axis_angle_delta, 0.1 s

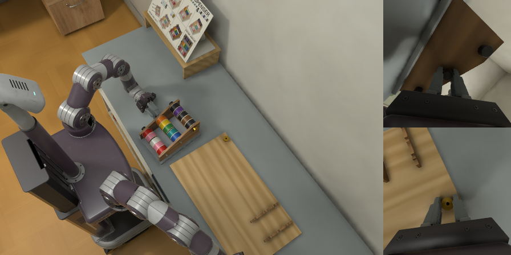R 367 -684 28, 48 -14 -87, -26 -97 2, 29. L 396 113 87, 11 -99 0, 43 5 90, 23. Base. Camera 86 -603 1548, 26 35 -90, 83 -55 2

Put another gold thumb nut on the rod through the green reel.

right position: 0.1 1.2 1.2; rotation: 0.96 -0.14 0.26 1.9; gripper: 0.0
left position: 0.0 -0.1 0.0; rotation: 0.55 -0.46 -0.70 0.2; gripper: 0.0
